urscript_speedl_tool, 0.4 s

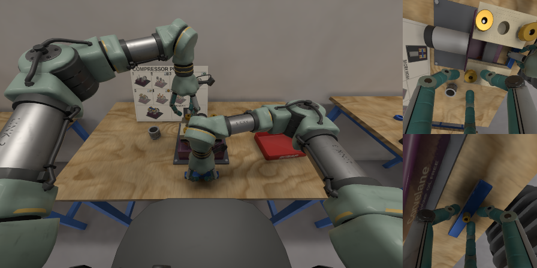R 1 487 256, 0 100 0, 1 0 -100, 33, tips 0 -30 146, 18 13 145, -18 13 144. L -54 321 442, 0 100 0, 67 0 -75, 45, tips 0 31 147, 27 -15 146, -27 -15 146. Base. Head 0 45. Camera 525, 0 71 70, 100 0 0

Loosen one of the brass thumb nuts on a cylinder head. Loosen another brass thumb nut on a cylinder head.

speedl(in_tool([0.013, -0.029, -0.150, 0.00, 0.00, 1.06]), a=5) # right
rq_move(171) # right
set_thumb([0.000, 0.003, 0.000]) # right
set_index([0.005, 0.000, 0.003]) # right
set_middle([-0.005, 0.000, 0.003]) # right
speedl(in_tool([0.000, 0.000, 0.000, 0.00, 0.00, 0.00]), a=5) # left
rq_move(173) # left
set_thumb([0.000, 0.000, 0.000]) # left
set_index([0.000, 0.000, 0.000]) # left
set_middle([0.000, 0.000, 0.000]) # left
set_base([0.000, 0.000, 0.000])
set_head([0.00, 0.00])
